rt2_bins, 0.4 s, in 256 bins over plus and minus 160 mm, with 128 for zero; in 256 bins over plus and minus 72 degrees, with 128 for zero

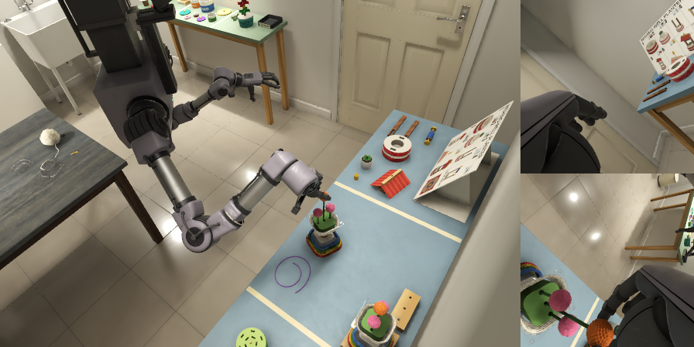R 524 -394 282, 67 -1 -74, -35 87 -34, 14, tips 15 26 124, 22 65 126, 5 45 63, -12 43 55, -28 40 51. L 450 307 220, 49 12 -87, -87 12 -47, 96, tips 15 22 118, 27 -115 120, 5 -117 119, -17 -116 115, -42 -112 96. Base. Camera 330 -1066 1151, 1 68 -73, 98 -15 -13

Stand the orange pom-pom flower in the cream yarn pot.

0 128 129 116 128 127 128 255 128 128 128 128 128 128 128 128 128 128 128 128 128 128 128 128 128 128 128 128 128 0 128 128 128 128 128 128 128 128 128 128 128 128 128 128 128 128 128 128
